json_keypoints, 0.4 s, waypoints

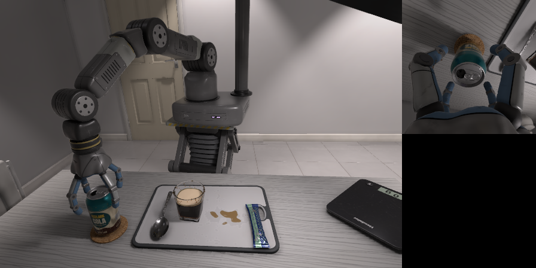R 523 -102 108, 1 0 -100, 23 97 0, 96, tips 0 -55 123, 55 0 123, 0 55 124, -55 0 124. Camera 854 290 440, -87 -32 -38, -32 95 -6
{"arm": {"points": [522.0, -101.8, 228.4, 510.1, -158.6, 108.4, 536.7, -45.4, 108.4], "thumb": [0.0, -54.9, 123.2], "index": [54.7, 0.0, 123.4], "middle": [0.0, 54.8, 123.7], "ring": [-54.7, 0.0, 123.6]}}

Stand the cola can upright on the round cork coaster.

{"arm": {"points": [522.2, -101.2, 285.7, 510.1, -157.8, 165.7, 536.7, -45.0, 165.7], "thumb": [0.0, -55.1, 123.2], "index": [55.1, 0.0, 123.4], "middle": [0.0, 54.6, 123.7], "ring": [-54.7, 0.0, 123.7]}}
